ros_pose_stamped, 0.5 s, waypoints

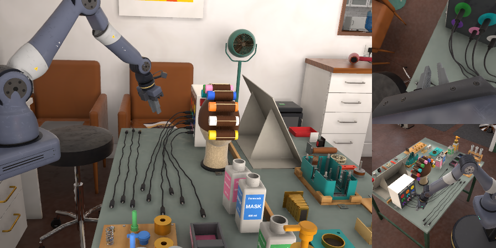R 648 -79 112, 39 -4 -92, -11 -99 0, 19. Base. Camera -439 -1042 545, 76 56 -32, 60 -80 4
pose: {position: {x: 0.6482, y: -0.0790, z: 0.1117}, orientation: {x: 0.978, y: -0.052, z: 0.202, w: 0.010}}
gripper: {position: 0.0189}
base: {forward: 0.0000, left: 0.0000, turn_left: 0.000}

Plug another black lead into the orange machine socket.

pose: {position: {x: 0.6006, y: -0.0254, z: 0.0581}, orientation: {x: 0.953, y: 0.230, z: 0.193, w: -0.046}}
